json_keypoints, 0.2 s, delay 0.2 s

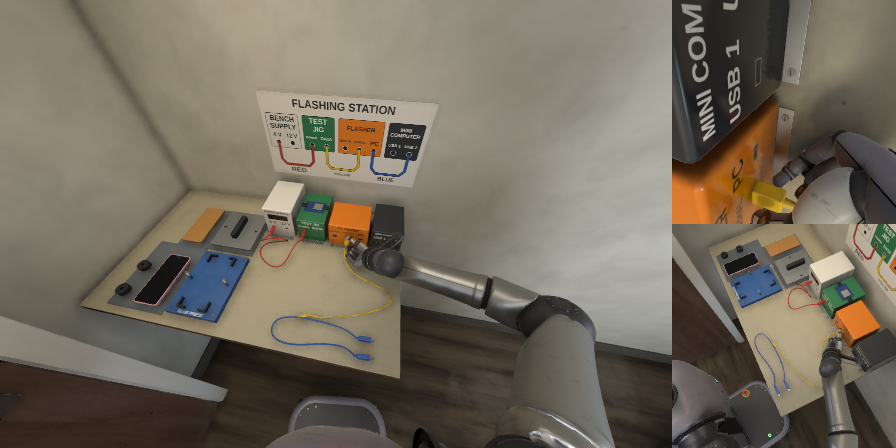R 569 -12 45, 76 65 -2, -4 1 -100, 13, tips 12 21 104, 13 57 105, 6 35 59, -8 34 53. Base. Camera 130 3 622, 67 4 -75, 5 -100 0
{"arm": {"points": [477.7, -89.3, 47.4, 569.7, -11.7, 61.0, 568.4, -11.4, 28.1], "thumb": [12.0, 20.8, 104.0], "index": [12.9, 57.3, 104.9], "middle": [5.6, 35.5, 59.5], "ring": [-8.2, 34.4, 52.9]}, "base": [0.0, 0.0, 0.000]}

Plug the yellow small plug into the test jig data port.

{"arm": {"points": [459.5, -115.8, 55.2, 551.2, -37.9, 69.2, 550.0, -37.7, 35.7], "thumb": [11.9, 20.9, 103.6], "index": [13.0, 57.0, 105.1], "middle": [5.6, 36.0, 61.3], "ring": [-8.3, 34.2, 54.6]}, "base": [0.3, -0.1, 0.000]}
